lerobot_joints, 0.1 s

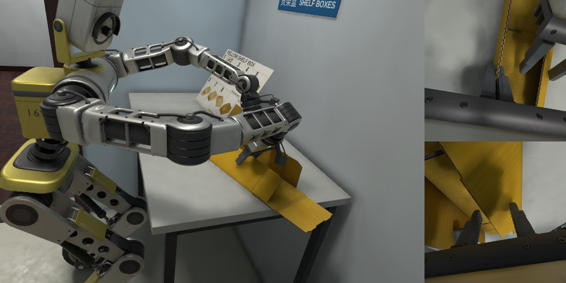R joints 95 33 -95 64 -55 88 -85, 520 -141 831, -22 44 -87, -90 -44 1, 48. L joints 109 2 -118 60 -51 48 -17, 580 -85 844, 23 -45 -86, -89 -46 0, 2. Torso joints 235. Base. Camera 251 -837 1257, 19 87 -46, 98 -16 11
{"right_j1.pos": 95.3, "right_j2.pos": 32.7, "right_j3.pos": -95.2, "right_j4.pos": 64.3, "right_j5.pos": -55.2, "right_j6.pos": 87.6, "right_j7.pos": -85.3, "right_grip.pos": 43, "left_j1.pos": 108.7, "left_j2.pos": 1.7, "left_j3.pos": -118.1, "left_j4.pos": 59.7, "left_j5.pos": -51.0, "left_j6.pos": 48.2, "left_j7.pos": -17.0, "left_grip.pos": 2, "t1.pos": 235.3, "forward.pos": 0.0, "left.pos": 0.0, "turn_left.pos": 0.0}

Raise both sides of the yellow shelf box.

{"right_j1.pos": 96.7, "right_j2.pos": 33.1, "right_j3.pos": -96.8, "right_j4.pos": 63.8, "right_j5.pos": -58.8, "right_j6.pos": 87.1, "right_j7.pos": -84.3, "right_grip.pos": 49, "left_j1.pos": 108.3, "left_j2.pos": 1.8, "left_j3.pos": -117.6, "left_j4.pos": 59.5, "left_j5.pos": -50.6, "left_j6.pos": 49.0, "left_j7.pos": -18.3, "left_grip.pos": 0, "t1.pos": 235.2, "forward.pos": -0.1, "left.pos": 0.0, "turn_left.pos": 0.0}
